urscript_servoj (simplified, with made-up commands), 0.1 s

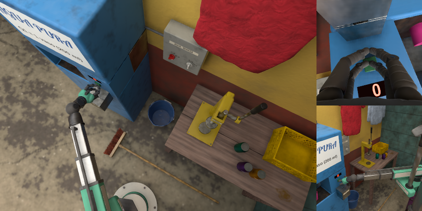R joints -80 123 152 -39 -53 -21, 328 866 1028, 60 50 -62, -49 85 21, 0, tips 19 -6 147, 18 7 148, -18 6 147, -18 -9 147. Torso joints 850. Camera 459 247 2230, 13 25 -96, 86 -51 -1
servoj([-1.3973, 0.123, 0.152, -0.6859, -0.9316, -0.3602])
rq_move(255)
set_thumb([0.019, -0.006, 0.147])
set_index([0.018, 0.007, 0.148])
set_middle([-0.018, 0.006, 0.147])
set_ring([-0.018, -0.009, 0.147])
set_torso([0.850])

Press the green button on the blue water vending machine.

servoj([-1.3969, 0.122, 0.152, -0.6844, -0.9258, -0.3690])
set_thumb([0.019, -0.010, 0.147])
set_index([0.018, 0.009, 0.147])
set_middle([-0.018, 0.012, 0.147])
set_ring([-0.018, -0.011, 0.146])
